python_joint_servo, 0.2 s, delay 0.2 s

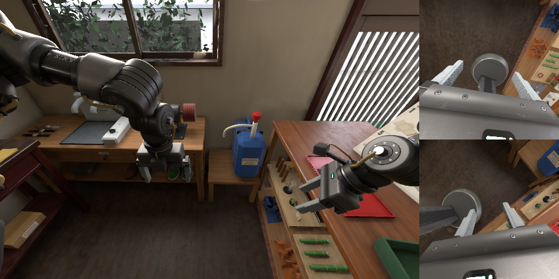R joints 129 47 -122 138 -46 8 -69, 414 -194 164, 15 40 -91, 94 -34 0, 60. L joints 124 29 -111 129 -69 21 18, 416 190 165, 0 0 -100, 17 -99 0, 110. Torso joints 644. Base. Camera 135 15 553, 78 13 -62, 17 -99 0
right.servo_j([2.247, 0.827, -2.129, 2.402, -0.801, 0.131, -1.209])
right.gripper.move(0.060)
left.servo_j([2.163, 0.503, -1.931, 2.248, -1.200, 0.363, 0.321])
left.gripper.move(0.110)
torso.move(0.644)
base.move(0.000, 0.000, 0.000)

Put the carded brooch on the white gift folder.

right.servo_j([2.243, 0.952, -2.163, 2.211, -0.880, 0.261, -1.464])
left.servo_j([2.163, 0.505, -1.931, 2.248, -1.200, 0.363, 0.319])
base.move(0.000, 0.000, 0.001)
